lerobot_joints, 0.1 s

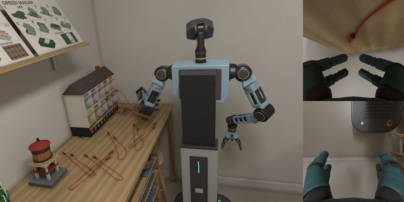R joints -6 33 -45 91 20 -64 -48, 265 -200 658, 0 0 -100, 0 100 0, 112, tips 19 -66 131, 19 66 131, -19 66 131, -19 -66 131. L joints -8 27 26 94 64 -68 -144, 484 417 901, 64 -34 -69, 47 88 0, 21, tips 19 19 109, 19 -19 109, -19 -19 109, -19 19 109. Torso joints 791. Base. Camera -1376 -122 1681, 89 28 -36, 27 -96 -8
{"right_j1.pos": -6.2, "right_j2.pos": 32.6, "right_j3.pos": -44.7, "right_j4.pos": 90.7, "right_j5.pos": 19.8, "right_j6.pos": -63.8, "right_j7.pos": -48.0, "right_grip.pos": 100, "right_thumb_x.pos": 18.6, "right_thumb_y.pos": -65.9, "right_thumb_z.pos": 131.1, "right_index_x.pos": 18.6, "right_index_y.pos": 65.7, "right_index_z.pos": 131.2, "right_middle_x.pos": -18.6, "right_middle_y.pos": 65.7, "right_middle_z.pos": 131.2, "right_ring_x.pos": -18.6, "right_ring_y.pos": -65.7, "right_ring_z.pos": 131.2, "left_j1.pos": -7.8, "left_j2.pos": 26.6, "left_j3.pos": 25.8, "left_j4.pos": 93.9, "left_j5.pos": 63.8, "left_j6.pos": -67.7, "left_j7.pos": -144.2, "left_grip.pos": 19, "left_thumb_x.pos": 18.6, "left_thumb_y.pos": 18.5, "left_thumb_z.pos": 108.8, "left_index_x.pos": 18.6, "left_index_y.pos": -18.8, "left_index_z.pos": 109.0, "left_middle_x.pos": -18.6, "left_middle_y.pos": -18.8, "left_middle_z.pos": 109.0, "left_ring_x.pos": -18.6, "left_ring_y.pos": 18.9, "left_ring_z.pos": 108.9, "t1.pos": 791.1, "forward.pos": 0.0, "left.pos": 0.0, "turn_left.pos": 0.0}

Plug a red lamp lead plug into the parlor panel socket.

{"right_j1.pos": -6.2, "right_j2.pos": 32.6, "right_j3.pos": -44.7, "right_j4.pos": 90.7, "right_j5.pos": 19.8, "right_j6.pos": -63.8, "right_j7.pos": -48.0, "right_grip.pos": 100, "right_thumb_x.pos": 18.6, "right_thumb_y.pos": -65.8, "right_thumb_z.pos": 131.2, "right_index_x.pos": 18.6, "right_index_y.pos": 65.7, "right_index_z.pos": 131.2, "right_middle_x.pos": -18.6, "right_middle_y.pos": 65.7, "right_middle_z.pos": 131.2, "right_ring_x.pos": -18.6, "right_ring_y.pos": -65.7, "right_ring_z.pos": 131.2, "left_j1.pos": -7.0, "left_j2.pos": 25.9, "left_j3.pos": 24.3, "left_j4.pos": 89.2, "left_j5.pos": 64.1, "left_j6.pos": -65.4, "left_j7.pos": -148.1, "left_grip.pos": 19, "left_thumb_x.pos": 18.6, "left_thumb_y.pos": 18.4, "left_thumb_z.pos": 108.9, "left_index_x.pos": 18.6, "left_index_y.pos": -19.3, "left_index_z.pos": 109.1, "left_middle_x.pos": -18.6, "left_middle_y.pos": -18.6, "left_middle_z.pos": 109.0, "left_ring_x.pos": -18.6, "left_ring_y.pos": 19.2, "left_ring_z.pos": 109.0, "t1.pos": 791.1, "forward.pos": -0.1, "left.pos": 0.1, "turn_left.pos": 0.0}
